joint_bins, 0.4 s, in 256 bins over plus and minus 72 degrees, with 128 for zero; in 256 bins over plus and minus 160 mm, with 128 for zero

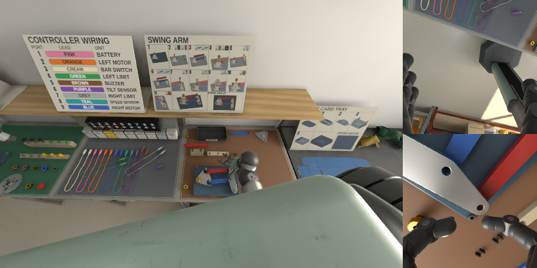R joints -27 -5 3 121 19 -83 -57, 335 -261 855, 17 0 -99, 83 54 14, 27, tips 0 -24 129, 23 98 133, 0 20 129, -23 101 131. L joints 9 139 6 117 -77 50 -148, 360 429 1383, 0 0 -100, 0 -100 0, 126, tips 0 76 145, 23 -74 147, 0 -74 147, -23 -74 147. Torso joints 903. Base. Head -13 56. Camera 120 -14 1618, 55 -13 -83, -22 -97 0

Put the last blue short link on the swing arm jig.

137 125 132 122 139 127 144 63 128 128 128 128 129 127 128 128 128 128 129 127 129 128 128 129 128 128 128 255 128 128 128 128 128 128 128 128 128 128 128 128 128 128 128 128 128 128
